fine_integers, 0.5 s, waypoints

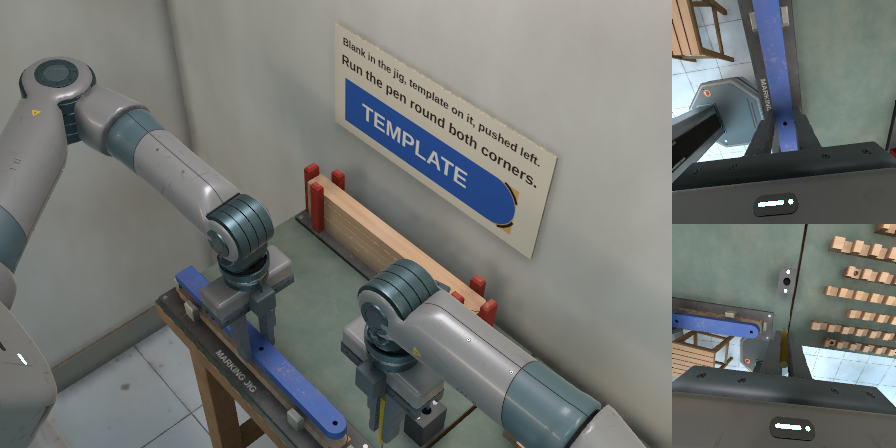R 480 -57 935, -3 0 -100, 0 -100 0, 12. L 460 201 865, 1 0 -100, 100 0 1, 33. Base. Camera 85 -416 1861, 46 52 -72, 75 -66 -1
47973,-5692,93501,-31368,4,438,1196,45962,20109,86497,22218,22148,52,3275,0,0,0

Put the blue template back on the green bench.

48036,-5710,93504,-31364,4,437,32,53095,20414,85822,22219,22150,52,5,0,-10,-1
